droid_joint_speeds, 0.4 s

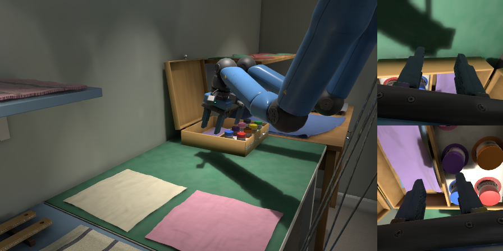R joints -4 10 106 -1 -102 -87, 539 -189 119, 26 0 -97, -97 -1 -26, 47. L joints -31 20 93 -7 -100 -61, 538 -24 120, 26 0 -97, 97 1 26, 47. Torso joints 671. Base. Camera 5 877 426, 55 -79 -27, -82 -57 -1

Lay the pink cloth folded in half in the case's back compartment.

[-0.48, -0.07, 0.11, -0.12, -0.17, 0.55, 0.50, 0.32, -0.31, 0.47, 0.13, -0.22, -0.40, 0.50, 0.000, 0.000, 0.000, 0.000]
